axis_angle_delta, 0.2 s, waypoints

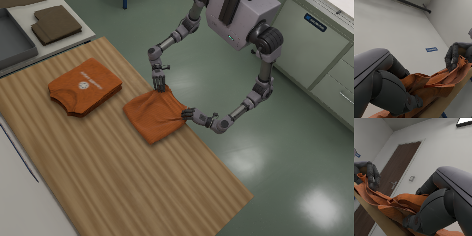R 336 -103 37, 38 75 -54, 35 43 84, 5, tips 14 32 125, 21 52 126, 5 52 126, -11 51 123, -28 48 110. L 337 98 36, 38 -75 -54, -33 44 -83, 3, tips 14 -35 125, 21 -53 126, 5 -53 127, -11 -50 123, -28 -48 109. Base. Camera 1114 595 1362, -45 -31 -84, -74 65 16

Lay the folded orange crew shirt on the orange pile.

right position: 0.2 -0.1 1.4; rotation: 0.06 1.00 0.00 3.2; gripper: 0.0; thumb: 0.6 4.1 -1.9; index: -0.2 -2.4 -1.1; middle: 0.0 -1.2 -0.7; ring: 0.1 -0.7 -0.4; little: -0.1 0.1 0.0
left position: 0.2 0.0 1.4; rotation: -0.34 0.88 0.35 0.6; gripper: 0.0; thumb: 0.5 -3.8 -1.9; index: -0.2 2.3 -1.1; middle: 0.0 1.2 -0.6; ring: 0.1 0.6 -0.3; little: 0.0 0.0 0.1
base: 0.1 0.0 0.0
